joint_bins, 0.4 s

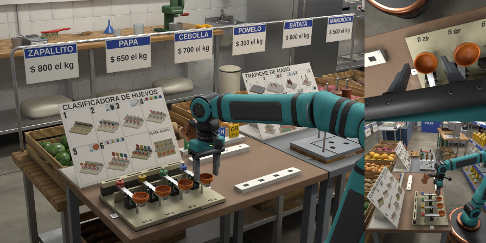R joints -22 -18 118 0 79 14, 441 157 91, 0 0 -100, -14 99 0, 64. Camera -842 872 767, 85 -42 -32, -44 -90 0

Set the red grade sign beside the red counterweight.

156 147 105 128 132 100 149
